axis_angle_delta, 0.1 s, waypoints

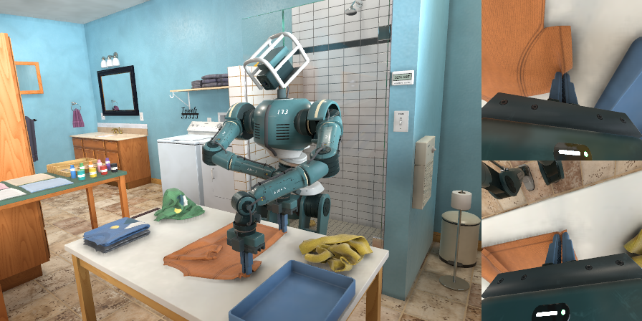R 262 134 858, 0 1 -100, 3 100 1, 5. L 584 207 863, 1 0 -100, 3 100 0, 3. Base. Camera 1278 776 1382, -76 -62 -20, -63 78 -5

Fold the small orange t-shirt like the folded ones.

right position: 0.0 -0.1 0.5; rotation: -0.32 0.44 -0.84 0.5; gripper: 0.6
left position: -0.1 -0.3 1.3; rotation: 0.38 0.18 0.91 0.3; gripper: 0.0
base: 0.0 0.0 0.0
